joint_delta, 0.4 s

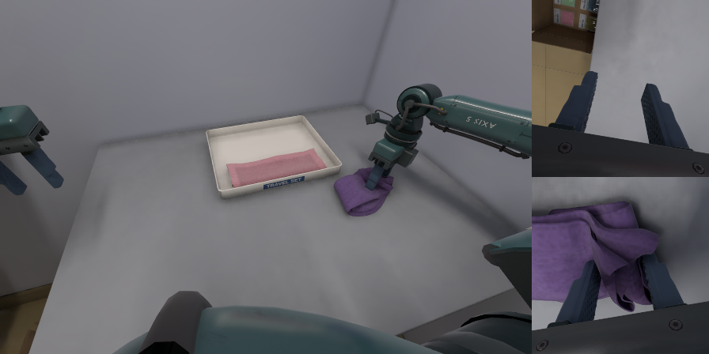R joints 69 75 -76 95 -88 85 -2, 418 -413 840, -6 13 -99, 36 -92 -14, 41. L joints 95 51 -81 98 95 -102 -134, 471 257 988, 1 -1 -100, -2 -100 1, 44. Torso joints 332. Base. Head -17 45. Camera 107 -24 1263, 68 -21 -70, -30 -96 0

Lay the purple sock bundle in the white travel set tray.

R498498498512494499516486 L500498500499500499500500 B500500500 E500500
